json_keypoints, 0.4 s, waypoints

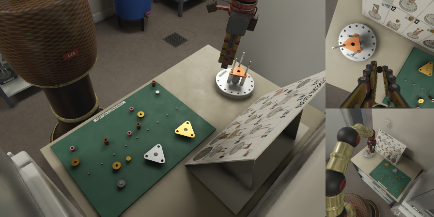R 645 328 174, -1 -1 -100, 47 -88 0, 12. Base. Camera 935 -236 666, -45 44 -78, 68 73 2
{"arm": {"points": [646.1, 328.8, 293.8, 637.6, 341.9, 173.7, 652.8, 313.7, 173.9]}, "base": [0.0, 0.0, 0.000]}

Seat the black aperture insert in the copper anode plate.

{"arm": {"points": [656.3, 421.7, 305.0, 650.6, 430.1, 185.0, 661.3, 413.1, 185.0]}, "base": [0.2, 0.0, 0.000]}
